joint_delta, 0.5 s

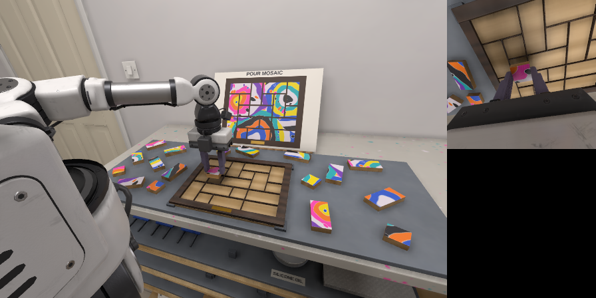R joints -68 109 86 121 70 84 -53, 641 34 62, -1 -1 -100, 0 -100 1, 37. Torso joints 571. Base. Camera 194 -193 389, 81 35 -47, 35 -93 -9

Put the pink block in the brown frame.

R502490520500519489503490 B500500500
